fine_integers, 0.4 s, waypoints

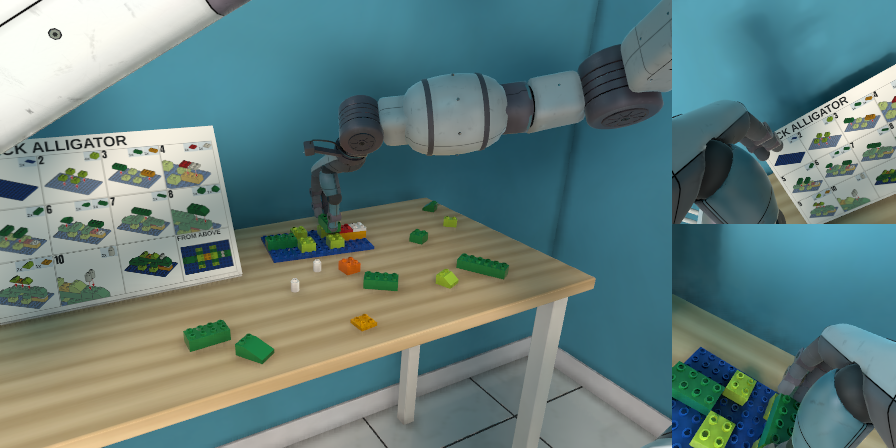R 740 -85 805, 2 0 -100, 97 -22 2, 57, tips 22 19 153, 29 97 155, 6 97 154. L 637 451 1133, 0 0 -100, -100 0 0, 119, tips 21 14 152, 30 -130 154, 6 -130 154. Base. Camera -151 461 1199, 78 -50 -37, -53 -85 1
74012,-8479,80516,24453,19486,276,5746,2231,1886,15308,2939,9656,15462,552,9686,15420,63672,45089,113269,-22216,22208,-15,11900,2140,1351,15194,2994,-12960,15360,581,-13011,15448,0,0,0

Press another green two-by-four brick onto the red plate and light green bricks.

74089,-8722,79872,24254,19730,456,4247,2452,4739,14723,2986,7689,15132,581,8658,15204,63668,45072,113275,-22215,22209,-18,11900,2136,1350,15194,2995,-12959,15360,581,-13010,15448,5,-10,1
